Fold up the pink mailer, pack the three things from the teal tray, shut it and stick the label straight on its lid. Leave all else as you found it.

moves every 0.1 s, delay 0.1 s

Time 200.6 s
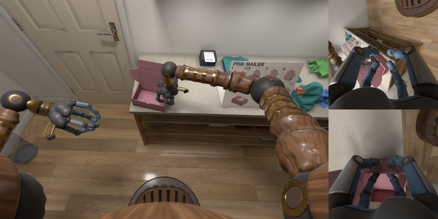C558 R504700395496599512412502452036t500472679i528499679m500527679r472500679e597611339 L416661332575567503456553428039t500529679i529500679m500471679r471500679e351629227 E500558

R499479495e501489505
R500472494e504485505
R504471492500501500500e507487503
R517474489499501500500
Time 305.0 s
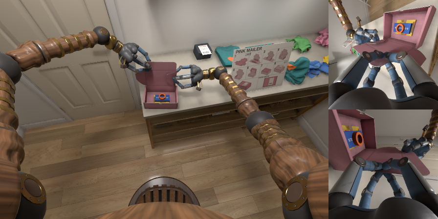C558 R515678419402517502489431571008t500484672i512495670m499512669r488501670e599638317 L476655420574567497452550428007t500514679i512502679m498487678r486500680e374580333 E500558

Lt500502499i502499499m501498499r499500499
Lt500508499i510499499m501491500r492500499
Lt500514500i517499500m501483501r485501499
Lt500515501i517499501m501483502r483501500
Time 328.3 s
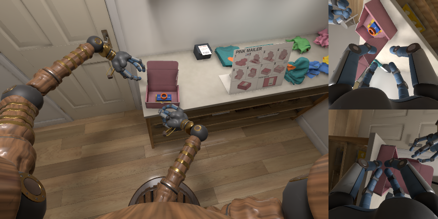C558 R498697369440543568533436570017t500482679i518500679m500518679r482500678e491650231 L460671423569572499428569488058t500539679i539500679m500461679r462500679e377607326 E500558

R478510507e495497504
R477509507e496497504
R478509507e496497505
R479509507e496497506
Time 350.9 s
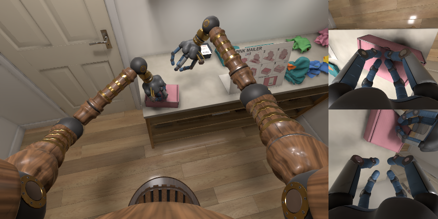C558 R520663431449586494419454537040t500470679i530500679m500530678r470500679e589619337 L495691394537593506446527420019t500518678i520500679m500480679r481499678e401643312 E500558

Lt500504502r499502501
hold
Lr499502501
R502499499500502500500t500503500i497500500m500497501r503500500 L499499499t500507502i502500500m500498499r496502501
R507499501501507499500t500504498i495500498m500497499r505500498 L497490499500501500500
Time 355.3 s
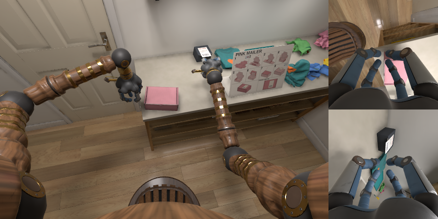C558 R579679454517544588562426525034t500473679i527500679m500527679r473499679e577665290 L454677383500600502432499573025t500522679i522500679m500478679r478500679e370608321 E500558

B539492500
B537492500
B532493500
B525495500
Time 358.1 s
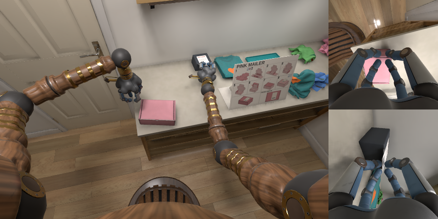C558 R578695467516519597566425504019t500480677i519500677m500518677r481500677e566663295 L454678381500600502432499573025t500522679i522500679m500478679r478500679e370608319 E500558

hold
hold
Rt500502500i497500500m500497500r503500500
Rt500505500i495500500m500495500r505500500
Ri495500500m500495500r506500500
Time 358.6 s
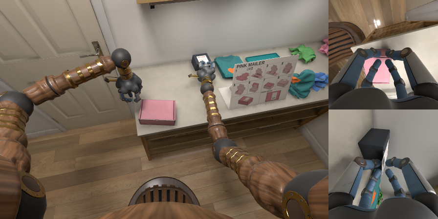C558 R577695468516519597567425504025t500478679i522500679m500522679r478500679e566662297 L454677381500600502432499573025t500522679i522500679m500478679r478500679e370608319 E500558

Rt500505500i494500500m500495500r506500500
R501498499t500505500i494500500m500495500r506500500
Rt500505500i494500500m500494500r506500500
Rt500505500i494500499m500494499r506500499
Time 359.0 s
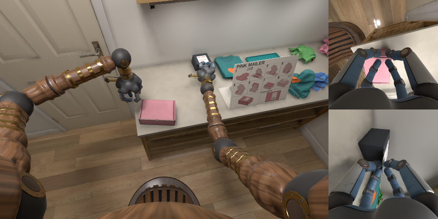C558 R577695468516519597567425504012t500484679i515500679m500516679r485500680e566662297 L454678381500600502432499573025t500522679i522500679m500478679r478500679e370608319 E500558

Rt500505500i498500499m500494499r507500499
Rt500505500m500499500r508500499
Rt500506499m500499499r503500498
Rt500505496i490499495m500491495r510499494
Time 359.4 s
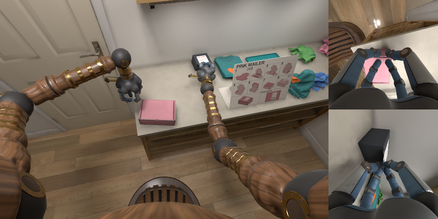C558 R577695468516519597567426504005t500488680i514501680m500513680r488501681e566662297 L454677381500600502432499573025t500522679i522500679m500478679r478500679e370608319 E500558

Rt500509493i483499491m500484491r517499489
Rt500512492i479499488m500479488r522499487
Rt500513492r521500487
hold
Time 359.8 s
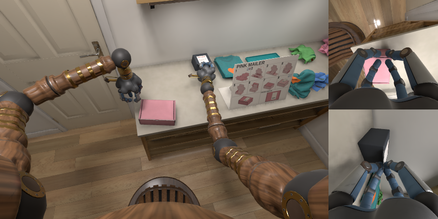C558 R577695468516519597567425504003t500489679i511501679m500511679r489500680e566662297 L454678381500600502432499573025t500522679i522500679m500478679r478500679e370608319 E500558

Rm500482489
Rt500511494i484500491m500485491r517500489
Rt500509495i487500493m501487493r515500491
hold
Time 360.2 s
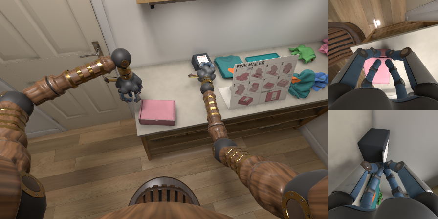C558 R577695468516519597567425504002t500490679i511501679m500511679r489500680e566662297 L454678381500600502432499573025t500522679i522500679m500478679r478500679e370608319 E500558

hold
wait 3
Rm501487493
R502498498
hold
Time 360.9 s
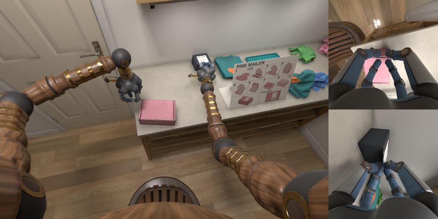C558 R577695468515519597567426504002t500490679i511501679m500511679r489500680e566662297 L454678381500600502432499573025t500522679i522500679m500478679r478500679e370608319 E500558

Ri486501492m501487492r516500490
Rm501488493r516500491
Rm501487492r517500490
R501497497t500510494i485501491m501486492r517500489
R502491495t500509495m501487493r517500490
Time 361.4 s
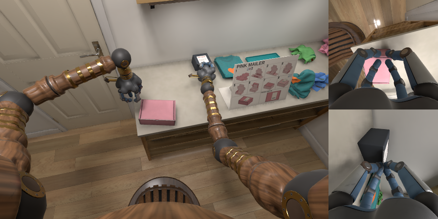C558 R577695468515519597567425504002t500490679i511501679m500511679r489500680e566662297 L454678381500600502432499573025t500522679i522500679m500478679r478500679e370608319 E500558

R503485492t500511493i484501490m501485491r518500488
R502481489t500509495i486501492m501487492r517499490
R501479489i487501493m501488493r516499491
R497477483
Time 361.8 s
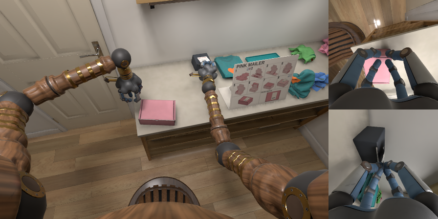C558 R578689465516519597567425504002t500490679i511501679m500511679r489500680e569663293 L454677381500600502432499573025t500522679i522500679m500478679r478500679e370608319 E500558

R493474477
R490473472i485499492m501487493r517499490e503509476
R488474469t500510494i484499490m501485491r519499488
R485480465501501500500t500512493i482499489m501484490r520499487
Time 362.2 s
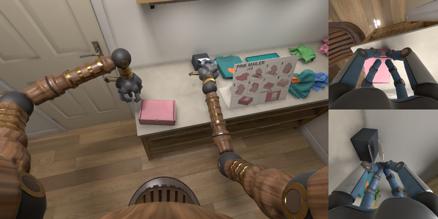C558 R574678455515520597567426505002t500490679i511500679m500511679r489500680e571668283 L454678381500600502432499573025t500522679i522500679m500478679r478500679e370608319 E500558

R479487462501502500500i481500488m501483489r521500486
R475493460500503500500m502483490
R474497459500503500500
R473499459501504500500
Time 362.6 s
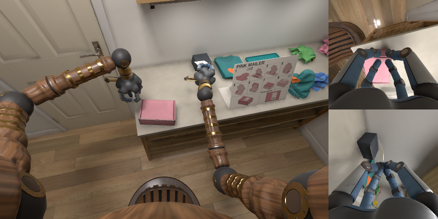C558 R565673438518520596567426503002t500490679i511500679m500511679r490500679e565672269 L454678382500600502432499573025t500522679i522500679m500478679r478500679e370608319 E500558

R473500458501504500500
R472500458501504500500m502484490
R472500458501504500500
R472500459501504500500
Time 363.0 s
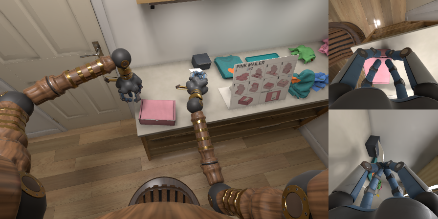C558 R552673420523520595567426499002t500490679i511500679m500511679r490500679e558675253 L454678382500600502432499573025t500522679i522500679m500478679r478500679e370608319 E500558

R472500459500504500500
R472500458500504500500m502484491
R473500458501503499500
R473500459501503499500
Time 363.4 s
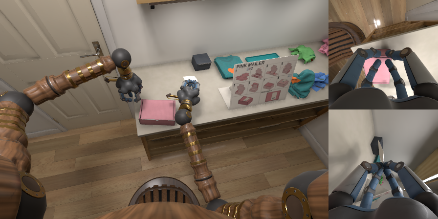C558 R540674402528520594567426496002t500490679i511500679m500511679r490500679e554675239 L454678382500600502432499573025t500522679i522500679m500478679r478500679e370608320 E500558

R472500459501504500500e491497475
R473500458501504500500
R473500458500504500500
R472500459500504500500i481500488
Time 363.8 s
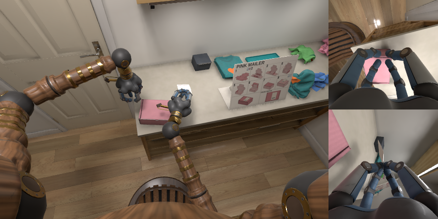C558 R528674384532520593567426493002t500490679i511500679m500511679r490500679e550674226 L454678382500600502432499573025t500522679i522500679m500478679r478500679e370608320 E500558

R473500461501504500500
R471502465501503499500e504499494
R470504471501502499500m502485491e505502504
R469506480501502500500e505504516
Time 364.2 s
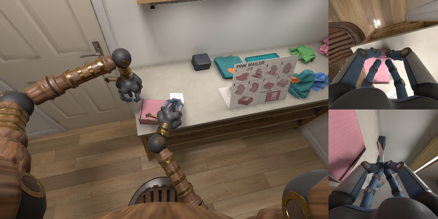C558 R516674368536520591566426490002t500490679i511501679m500511679r490500679e550672219 L454678382500600502432499573025t500522679i522500679m500478679r478500679e370608320 E500558

R468508487e504505524
R469509493
R472509496t500511494i482501489m502487493r519499488
R476507497t500512492i480501487m502485491r521499486
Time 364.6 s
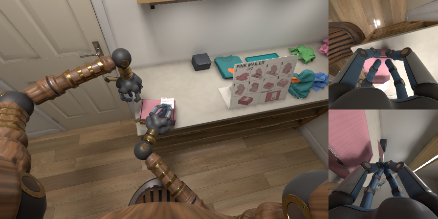C558 R502678363538519591566426488002t500490679i511501679m500511679r490500679e551674227 L454678382500600502432499573025t500522679i522500679m500478679r478500679e370608320 E500558

R481505498t500511494i482501489m502487493r519499488
R490503499t500512493i480500488m502485491r521499487
R497501499t500508495i486500491m502490494r516499490
Rm502490495
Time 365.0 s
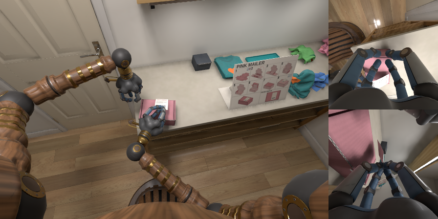C558 R495680363538519591566426488002t500490679i511501679m500511679r490500679e551675236 L454678382500600502432499573025t500522679i522500679m500478679r478500679e370608320 E500558

Ri485501491
hold
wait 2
R501500500
hold
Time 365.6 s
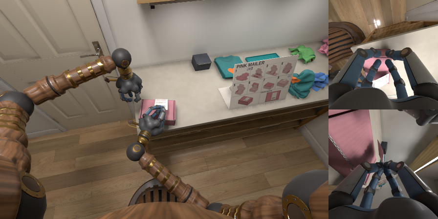C558 R495680363538519591566426488002t500490678i511501679m500511679r490500679e551675236 L454678382500600502432499573025t500522679i522500679m500478679r478500679e370608320 E500558

hold
hold
R501504499499500500500 L511500500
R501510498497500500500 L520501501
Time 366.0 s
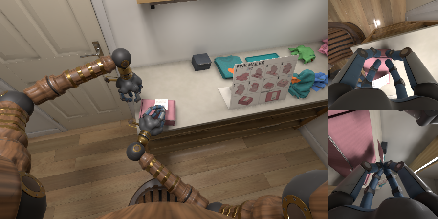C558 R495681363538519591566426488002t500490678i511501679m500511679r490500679e551675236 L455678382500600502432499573025t500522679i522500679m500478679r478500679e370608320 E500558

R502511498495500500500m500486492r516499491 L525502501
R502509498492500500500 L526501502
R501507497490500501500i487499492r516500490 L527501502
R501505497488500501500m500487492 L527501501
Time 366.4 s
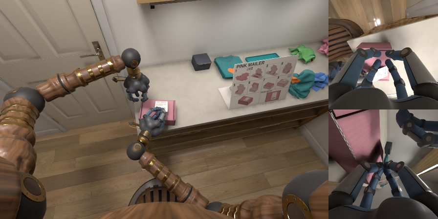C558 R495686362538528588566425496002t500489679i511500679m500511679r489500680e551675237 L465679383500600501432499573025t500522679i522500679m500478679r478500679e377610325 E500558

R500504497487500501500 L526501501
R500503497488500501500t500510494i485500491m500485491r518500489 L526501502
R501502498493500500500t500511494i483500490m500484490r520500488 L523502501
Rt500513493i481500489m500482489r521500487 L518501500e513499508
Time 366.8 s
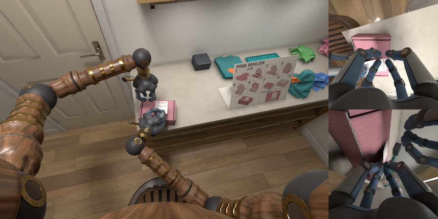C558 R494688361537543582567426509002t500489679i511500679m500511679r490500679e551675242 L477680384500600501432499573025t500522679i522500679m500478679r478500679e386611330 E500558

Rt500509495i486500492m500487492r516500490 L510500500e507498505
L504499499
hold
R500499499
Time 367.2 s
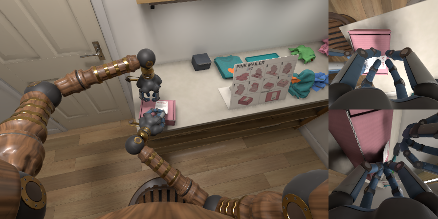C558 R494689361537544582566426509002t500490679i511500679m500511679r490500679e551675243 L480680384500600502432499573025t500522679i522500679m500478679r478500679e389610333 E500558

Rm500487493
hold
hold
L501499500
hold
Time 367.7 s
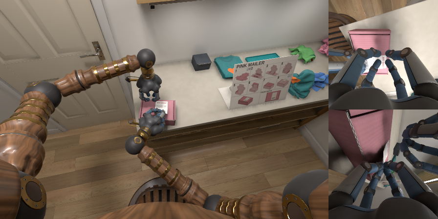C558 R494689361537544582567426509002t500490679i511500679m500511679r489500679e551675243 L480680384500600502432499573025t500522679i522500679m500478679r478500679e389610333 E500558

hold
hold
L510503497
L519507495
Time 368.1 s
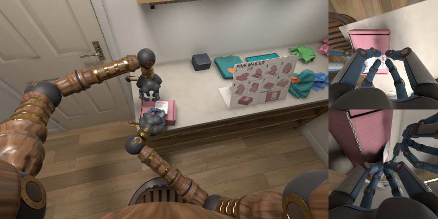C558 R494689361537544582567426509002t500490679i511500679m500511679r489500679e551675243 L480680385500600502432499573025t500522679i522500679m500478679r478500679e390610333 E500558

L523509494
L523508494
L522508494
L520509494
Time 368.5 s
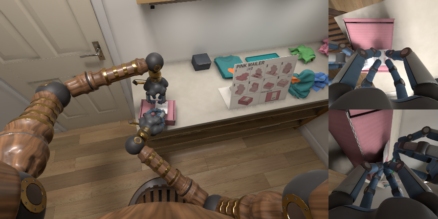C558 R494689361538544582567426509002t500490679i511500679m500511679r489500679e551675243 L490684383500600501432499573025t500522679i522500679m500478679r478500679e396613335 E500558

L516510495
L510511496
L505510498
L501508499
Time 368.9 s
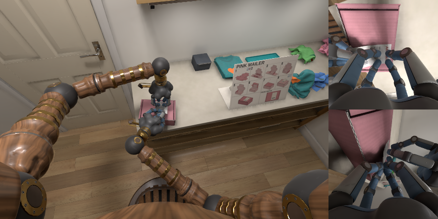C558 R494689361537544582567426509002t500490679i511500679m500511679r489500679e551675243 L495689381500600501432499573025t500522679i522500679m500478679r478500679e401616336 E500558

Rm501487493r515500491 L500507499
L500508498e500501500
L500509498
Rt500510494i485500491m501486492r516500490 L500510498
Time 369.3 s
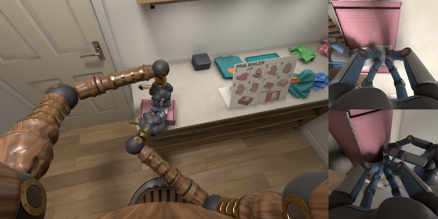C558 R494688361537544582567426509002t500490679i511500679m500511679r489500679e551675243 L496692381500600502432499573023t500522679i520500678m500480678r479500679e402616336 E500558

Rt500511494i483500490m501485491r518500489 L501510498
Rt500512493i481500489m501483490r520500488 Li503500502
Rt500513492i480500488m500482489r520500487 Lm501497502r498501501
hold
Rt500509494i486500491m501488492r515500491 Li504499502
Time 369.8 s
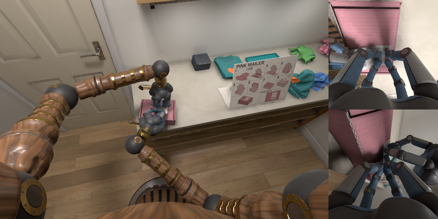C558 R494688362537544582567426509002t500490679i511500679m500511679r489500679e551675244 L496692382500600503432498573021t500521678i520500678m500480678r480499678e402616336 E500558

Rt500510494i484500490m501486491r517500490 Li505499502m501496502r497502501
Rt500508495i487500492m501489493r513500492 Lt500502502r497502502
Rt500503499i495500498m500496498r505500498 Lm501495503
Rt500499500i501500500m500500501r499500500 Lt500503502i506499503r496502502
Ri501500500m500501500r499500500 Lm501495503r496503502
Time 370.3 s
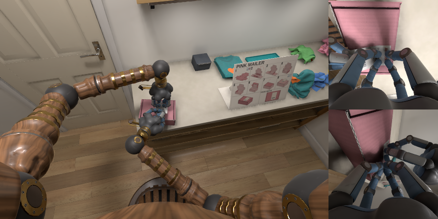C558 R494688362537544582567426509003t500489679i511500679m500512679r489500680e551675244 L495692382500600503432498573021t500520678i520500678m500480678r480499678e402616336 E500558

Rt500498500i502500500m500501500r498500500 Lm501494503
Rt500497499i502500499m500502499r497501499 Lt500504502i507499503
Rt500494500i504500500m500505500r493501500 Lm501493503r495503502
Rt500494501i504500500m500504500r493501500
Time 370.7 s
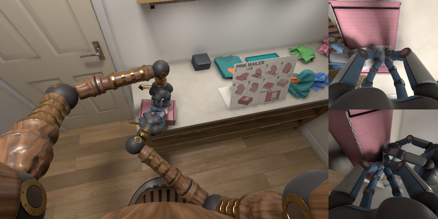C558 R494688362538544582567426509007t500487678i514500679m500514679r487499679e551675244 L495692382500600503432498573021t500520678i520500678m500480678r480500678e402616336 E500558

Rt500493501m500503500r493502500 Lt500504503i508499504r495503503
Rt500493502r493503501 Lt500505503m501492504r495502503
Rr493503502 Lr494502503
R500499498t500494503r493504503 Li508499504m501492504
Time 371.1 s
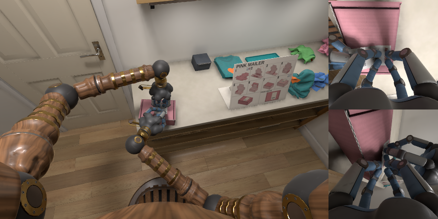C558 R494688362538544582566426509014t500483677i517500679m500517679r485497677e551675244 L495692382500600503432498573021t500520678i520500678m500480678r480500678e402616336 E500558

Rt500498501i496500498m500496498r499503500 L501510497t500506503m501491504
Rt500505497i491500495m500491495r508500496 Li509499504
Rt500507497i490500495m500490495r511499495
Rt500504499i497500499m500497499r504500499 Lt500507503m501490504r493502503
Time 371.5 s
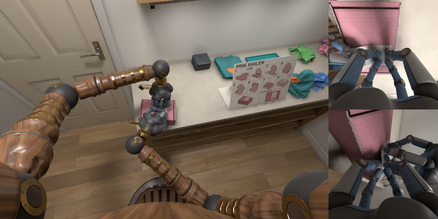C558 R494688362538544582567426509011t500482678i512500676m500512676r483500677e551675244 L495692382500600503432498573021t500520678i521500678m500480678r479500678e402616336 E500558

R501499497t500503498i498500499m501498499r503501499
R501499495
R501499494t500503498i498501499m501498499r502502499 Li510498504r493501503
R501499493t500503499m501499500r503502499 Lt500508503m500489504
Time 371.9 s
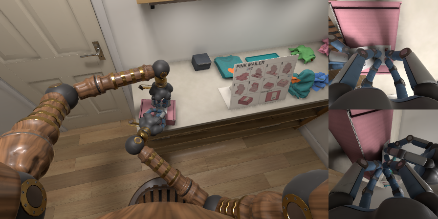C558 R494688361538544582567426509008t500483677i511499676m499511676r485498677e551675243 L496692382500600502432498573021t500520678i521501678m500480678r479501678e402616336 E500558

R501499492m501498500r504502498
R500498492 Lr492501503
R500498492i499501500m501499500r502503499 Lt500508504r492501504
R500498490t500500501i500501500m501500500r501503499 Li510498505m500489505
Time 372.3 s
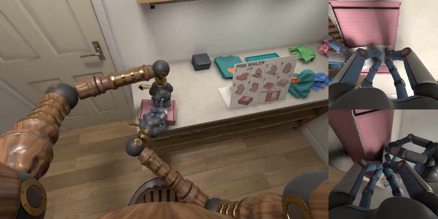C558 R494689359537543582567426509007t500485677i512499677m499511677r486498678e551675241 L496692382500600502432498573023t500521678i521500678m501478678r479500678e402616336 E500558

R500498487i500501500m501501500r500503499 L500510498i510498504r492501504
R499498482i500501501m501501501r500502500
R498498480
R500498483t500500499i505500501m500505501r497500501 Lm499491504
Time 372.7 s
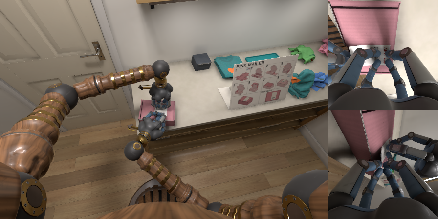C558 R494688354537544582567426509010t500484679i513500678m500513678r486500678e551675237 L495692382500600502432498573025t500522679i523499679m501477679r478500679e402616336 E500558

R501499492t500499500r497500501 Li508499504
Ri504500501
Lm498492503
R501500500 Li507500503r493500503
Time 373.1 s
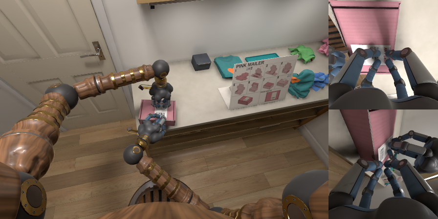C558 R494688351537544582567426509014t500483679i517500679m500517678r483500679e551674233 L496692382500600502432498573025t500522679i523499679m501477679r478501679e402616336 E500558

R501500498 Lm498493503
R501502493 Li506500503
R500505489 Lm498494503
R500510491 Lr493499503
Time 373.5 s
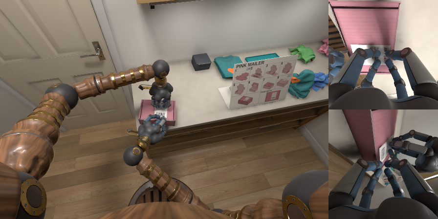C558 R494689349537544582567426509015t500483679i517500679m500517678r483500679e551674232 L496692382500600502432498573026t500522679i523499679m501476679r478501679e402616336 E500558

R501516497 L500510498m498495503
R501519500e498498494 L500508498i505500503
R500519500 L500505496
R500517501 L500505491m497495503
